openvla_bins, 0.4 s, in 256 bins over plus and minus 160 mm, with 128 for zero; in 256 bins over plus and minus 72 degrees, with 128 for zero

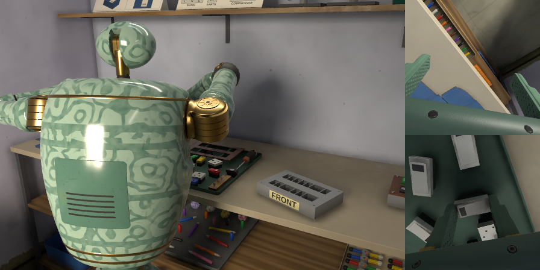R -123 105 1466, 2 95 31, -71 -21 67, 43. L -502 26 1448, 2 95 31, -98 8 -18, 110. Base. Camera 595, -2 -95 -31

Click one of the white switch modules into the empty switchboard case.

135 96 115 128 125 127 80 128 128 128 128 128 128 255 128 128 128
